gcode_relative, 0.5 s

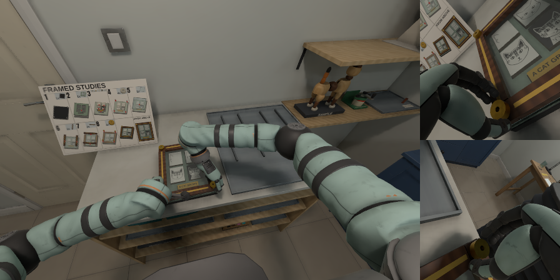R 390 -91 62, 1 0 -100, -89 -46 -1, 32, tips 12 17 104, 20 62 105, 5 61 105. L 384 87 61, 0 0 -100, -98 -22 0, 32, tips 13 -17 104, 20 -61 105, 5 -62 105. Base. Head -12 42. Camera 107 -16 592, 68 -15 -72, -20 -98 1

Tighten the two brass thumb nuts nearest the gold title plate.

T1 G91 G1 X-1.3 Y-1.0 Z-5.0 A0.0 B0.6 C-2.5 S16.2
T1 M100 (thumb) 0.1 8.3 0.0
T1 M100 (index) 0.3 -7.0 0.0
T1 M100 (middle) 0.0 -9.3 0.0
T2 G91 G1 X-0.7 Y0.9 Z-4.7 A-0.1 B0.5 C-2.9 S15.6
T2 M100 (thumb) -0.2 -8.7 0.0
T2 M100 (index) 0.0 9.3 0.0
T2 M100 (middle) 0.0 9.3 0.0
